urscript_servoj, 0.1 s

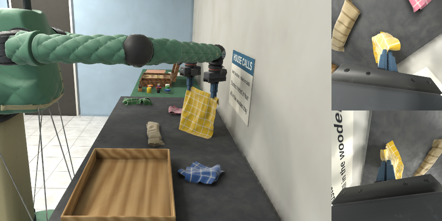R joints 93 17 -97 68 94 -85 -72, 960 -4 1071, 0 0 -100, -84 -54 0, 2. L joints 73 35 -67 93 75 -103 -5, 853 157 1070, 0 0 -100, 85 53 0, 3. Torso joints 759. Base. Camera 720 -1458 1431, 0 96 -29, 100 1 2
servoj([1.6191, 0.2968, -1.6959, 1.1784, 1.6491, -1.4751, -1.2602]) # right
rq_move(250) # right
servoj([1.2714, 0.6116, -1.1755, 1.6187, 1.3158, -1.7905, -0.0792]) # left
rq_move(249) # left
set_torso([0.759])
set_base([0.000, 0.000, 0.0000])

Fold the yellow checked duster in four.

servoj([1.6324, 0.3293, -1.6886, 1.2029, 1.6530, -1.4912, -1.1289]) # right
rq_move(254) # right
servoj([1.3031, 0.5766, -1.1818, 1.5540, 1.3229, -1.7947, -0.2347]) # left
rq_move(243) # left
set_base([0.000, 0.000, -0.0003])
